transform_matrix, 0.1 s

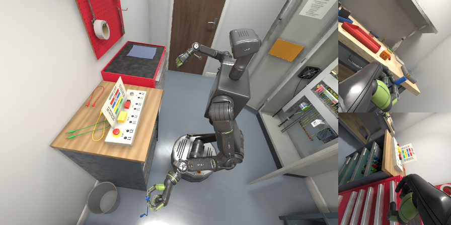R 424 -345 1006, 47 10 -87, 16 97 20, 15, tips 17 26 107, 17 68 107, 6 43 74, -10 40 66, -22 39 60. L 243 658 938, 81 57 -9, 57 -82 -9, 0, tips 17 -38 105, 19 -56 107, 6 -45 63, -10 -43 56, -22 -42 51. Base. Camera 172 718 1630, 17 -63 -76, -93 -35 8
right matrix: -0.867 0.155 0.474 0.424 0.229 0.968 0.102 -0.345 -0.443 0.197 -0.874 1.006; gripper: 0.015; thumb: 0.017 0.026 0.107; index: 0.017 0.068 0.107; middle: 0.006 0.043 0.074; ring: -0.010 0.040 0.066; little: -0.022 0.039 0.060
left matrix: 0.130 0.565 0.815 0.243 -0.024 -0.819 0.573 0.658 0.991 -0.094 -0.092 0.938; gripper: 0.000; thumb: 0.017 -0.038 0.105; index: 0.019 -0.056 0.107; middle: 0.006 -0.045 0.063; ring: -0.010 -0.043 0.056; little: -0.022 -0.042 0.051
base: 0.000 0.000 0.000

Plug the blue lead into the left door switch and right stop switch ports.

right matrix: -0.866 0.155 0.476 0.424 0.230 0.968 0.103 -0.345 -0.444 0.199 -0.874 1.017
left matrix: 0.129 0.566 0.814 0.243 -0.024 -0.819 0.573 0.657 0.991 -0.094 -0.092 0.949; thumb: 0.018 -0.043 0.103; index: 0.020 -0.052 0.104; middle: 0.006 -0.044 0.063; ring: -0.011 -0.042 0.056; little: -0.021 -0.041 0.052
